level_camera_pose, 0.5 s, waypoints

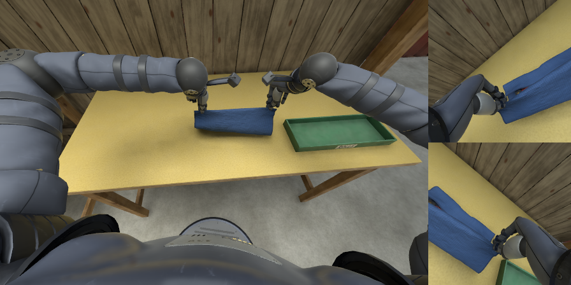R 213 384 431, 0 100 0, -7 0 100, 0, tips 16 40 125, 23 51 126, 7 49 125, -13 47 122, -28 49 109. L -43 384 411, 0 100 1, 8 1 -100, 0, tips 14 -42 125, 24 -50 126, 6 -53 126, -10 -43 56, -22 -42 51. Base. Camera 1315, 0 83 56, 100 0 0
R553596358500600500493500600000t500500500i500500500m500500500r500500500l500500500 L489596353500600501508501400000t500500500i500500500m500500500r500500500l500500500 B500500500

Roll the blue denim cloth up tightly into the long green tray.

R555602333500600500492500600000t504539478i496476487m497490494 L491601328500600500508500400000t507461478i494519490m499519488l501501501
